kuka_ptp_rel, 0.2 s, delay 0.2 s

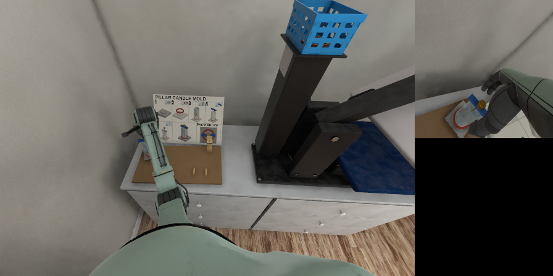R joints 4 34 91 8 -86 -11, 765 7 173, 5 1 -100, 98 17 5, 84, tips 20 3 149, 30 105 150, 8 107 150, -14 48 80. Torso joints 597. Base. Camera 100 -35 814, 59 -29 -75, -44 -90 0

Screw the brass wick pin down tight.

GRIP(54.3)
SET_thumb({thumb_x 0.0, thumb_y 6.9, thumb_z -0.1})
SET_index({index_x 0.0, index_y -7.2, index_z 0.0})
SET_middle({middle_x 0.0, middle_y -6.7, middle_z 0.0})
